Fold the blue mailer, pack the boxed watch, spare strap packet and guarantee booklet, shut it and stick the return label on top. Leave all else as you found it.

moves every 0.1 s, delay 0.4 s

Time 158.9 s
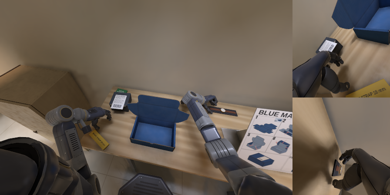C549 R612654357568562462557488581061t515509625i524587626m506584625r490542560l478540555e571618277 L439642323500600500440500420058t515490624i524417626m507417625r490460566l479461560e443636248

R502499499501497504500m500502500r500500502l500500502
R504499498502494508500r500500502
R506499497503493512500r500500502l500500502
R506498497504491514500i500501500r500499502l501499501
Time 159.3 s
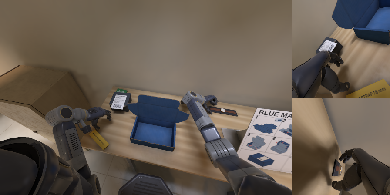C549 R612654357568562462557488581066t515506625i524588626m506587625r490541562l479540557e571618277 L439642323500600500440500420058t515490624i524417626m507417625r490460566l479461560e443636248

R507498497504490515500i499500500
R507498497503491515500
R507498497503491515500
R507498497504490515500i500501500
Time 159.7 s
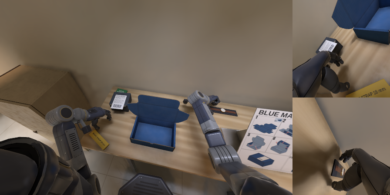C549 R614655357560575472549494587068t515505625i524588626m506589625r490541565l478539559e574622270 L439642323500600500440500420058t515490624i524417626m507417625r490460566l479461560e443636248

R508498497504490515500t500504500i500499500m500498500
R508498497504491515500t500501500m500499500e511499493
R507499498504492514500t500504500m500498500
R506499498503492512500t500501500i501498500m500497500
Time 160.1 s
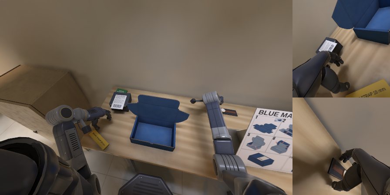C549 R616655356544588484536499593068t515505625i523588626m506589625r490540566l479539559e577624264 L439642323500600500440500420058t515490624i524417626m507417625r490460566l479461560e443636248

R504500498502495508500t500504500i500499500
R502501499t500512499i500495500m500494499r500500498l500501498
Rt500501500i500500499m500499500r500500501l500500501
R499499499500500500500t500497500i500499500m500501500r500500501l500500501
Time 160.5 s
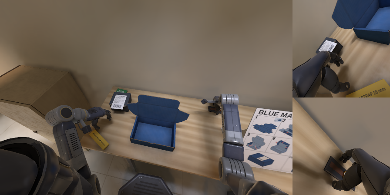C549 R618655356526596493523500597063t515508625i523587626m506587625r490540566l479539559e581624261 L439642323500600500440500420058t515490624i524417626m507417625r490460566l479461560e443636248

Rt500502500i500497500m500496501
Rt500509500i500488500m500488500
Rt500511500
Rt500504500i500494500m500495500
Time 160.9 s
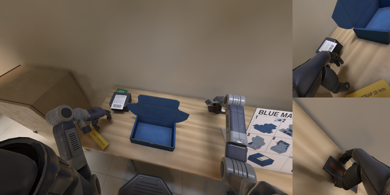C549 R619655356524597495522500598057t515512624i524585625m506584625r490540566l479539560e582624261 L439642323500600500440500420058t515490624i524417626m507417625r490460566l479461560e443636248

Rt500506499m500497499
Rt501522495i499491499m499490497r500500497l500500498
Rt503536489i498484496m499483494l501500497
Rt503539487i498481496m499480493r500500497
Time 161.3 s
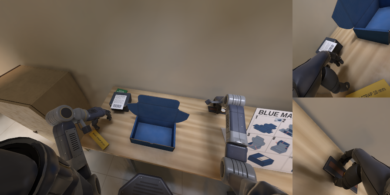C549 R619655356524597494522500598043t515518624i524576626m506576626r490540566l479539559e582624261 L439642323500600500440500420058t515490624i524417626m507417625r490460566l479461560e443636248

Ri498480495m500479493r500500497l501501497
Rt503536488r500500497
Rt503534489i499482496m500481494r500500497l500500498
Rt502531491i499484497m499483495r500500497l500500498
Rt502528492i499486497m499485495l500500498
Rt501524494i499488498m499486496r500501497l500501498
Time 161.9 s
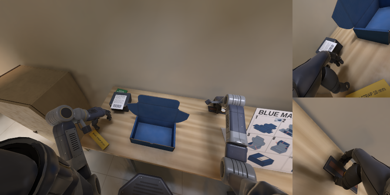C549 R619655356524597494522500598041t515519624i523576625m506576625r490540562l479539556e582624261 L439642323500600500440500420058t515490624i524417626m507417625r490460566l479461560e443636248

R498496499t501522495m500487497l500501498
R495491499i499489498m500488497
R490485499t501521495r499501499l500501499
R485480499i499490498l500501499
R477479499t501523495i499489498m499487496
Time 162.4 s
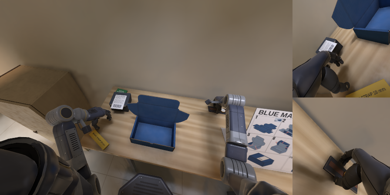C549 R619655356524597494522500598042t515518624i523576625m506576625r490541558l479540553e582624261 L439642323500600500440500420058t515490624i524417626m507417625r490460566l479461560e443636248

R471480498t501526494i499487498m499486496r500501499
R468480498t502528492i499486497m499485495
R468480499r500501499
R470482499
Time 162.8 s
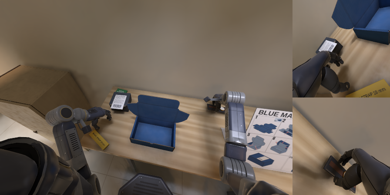C549 R614648356524597495522500598042t515518624i524576625m507576626r490542557l478541551e581624261 L439642323500600500440500420058t515490624i524417626m507417625r490460566l479461560e443636248

R474485498
R482489498
R489493499
R495496499
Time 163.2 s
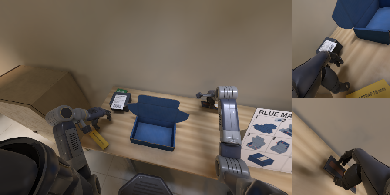C549 R598639356524597495522500598042t515518624i524575625m506575626r490542556l478542551e578624264 L439642323500600500440500420058t515490624i524417626m507417625r490460566l479461560e443636248

Rt502527494i499487498r500501500
hold
hold
Rt501525494i499488498m500487496 B499500500
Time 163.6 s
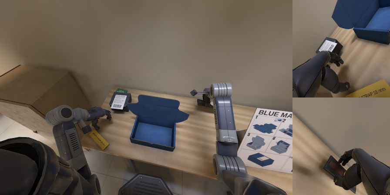C549 R593636355524597495522500598042t515518624i524575625m506575626r490543556l478542551e576624265 L439642323500600500440500420058t515490624i524417626m507417625r490460566l479461560e443636248

Rt501524494i499489498 B491501500
Rm500488496 B476502500
Rm500487496 B462503500
Rt501525494i499488498 B453504500
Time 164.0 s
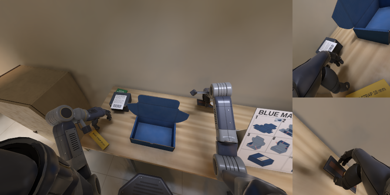C549 R592636355524597494522500598042t515518624i524575625m506575625r490543556l478542551e576624265 L439642323500600500440500420058t515490624i524417626m507417625r490460566l479461560e443636248

B451504500
B456503500
R501502504 B468502500
B484501500
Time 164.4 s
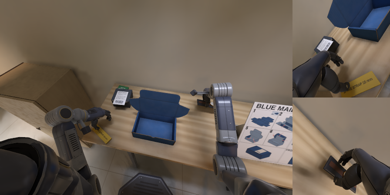C549 R592635354524597495522500598042t515518624i524575625m507575625r490543556l478542551e576624264 L439642322500600500440500420058t515490624i524417626m507417625r490460566l479461560e443636247

hold
hold
hold
hold
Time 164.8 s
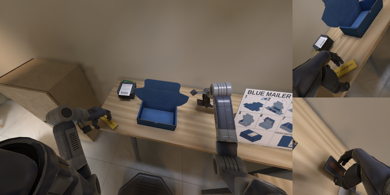C549 R593635356524597495522500598042t515518624i524575625m507575625r490543556l478542551e577624268 L439642325500600501440501420058t515490624i524417626m507417625r490460566l479461560e444636250

hold
hold
hold
hold
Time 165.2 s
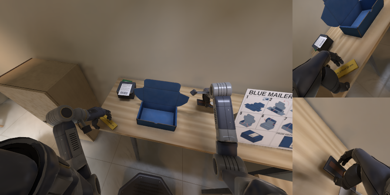C549 R593636355524597494522500598042t515518624i524575625m507575625r490543556l478542551e576624264 L439643323500600500440500420058t515490624i524417626m507417625r490460566l479461560e443636247

Rt502525494m499487496
hold
R497498495
R494498490501500499500
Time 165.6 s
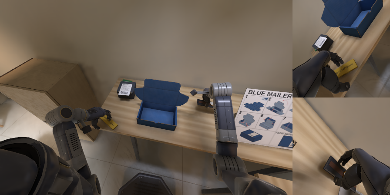C549 R593636355524597494522500598042t515518624i524575625m507575625r490543556l478542551e577624265 L439643323500600500440500420058t515490624i524417626m507417625r490460566l479461560e443636248

R487498482501499498500
R479497472502499498500
R472496464503499498500
R467496460503499498500
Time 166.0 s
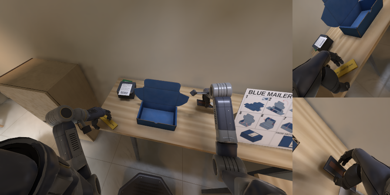C549 R591635353524597495522499598042t515518624i524575625m506575625r490543556l478542551e576625264 L439642323500600500440500420058t515490624i524417626m507417625r490460566l479461560e443636248

R463496461503498498500
R460497465504498498500
R457498476504499498500
R453498488503499499500
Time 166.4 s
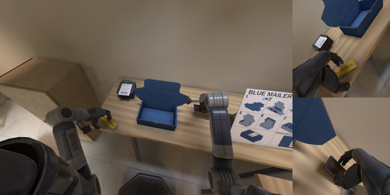C549 R580634339527596500520494598042t515518624i524575625m506575625r490543556l478542551e569632252 L439642323500600500440500420058t515490624i524417626m507417625r490460566l479461560e443636248

R450499499502499500500
R449500506
R449500510501500500500
R448499511
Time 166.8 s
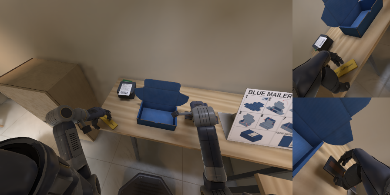C549 R561633329530595507518488598042t516518624i524575625m506575625r490543556l478542551e562635243 L439642324500600500440500420058t515490624i524417626m507417625r490460566l479461560e443636248

R448499510501499500500e493488536
R449499510e489486535
R450499510501500500500e483486533
R450500509501500500500
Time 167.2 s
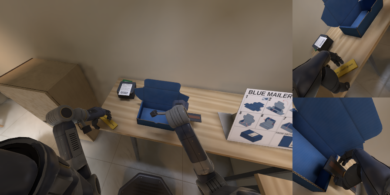C549 R538633333530595508517486598042t516518624i524575625m506575625r490543556l478542551e560632255 L439643323500600500440500420058t515490624i524417626m507417625r490460566l479461560e443636248

R459506508500500500500
R471514507497500501500
R485523505494501502500
R496530503492502502500
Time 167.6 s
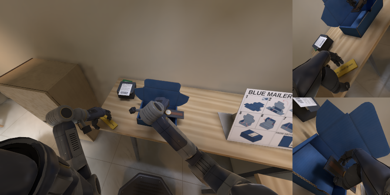C549 R515633338530595510517485597042t516518624i524575625m506575625r490543556l478542551e553626269 L439642323500600500440500420058t515490624i524417626m507417625r490460566l479461560e443636248

R501531502493502502500
R502529502494502502500
R501522501496501502500
R501514499
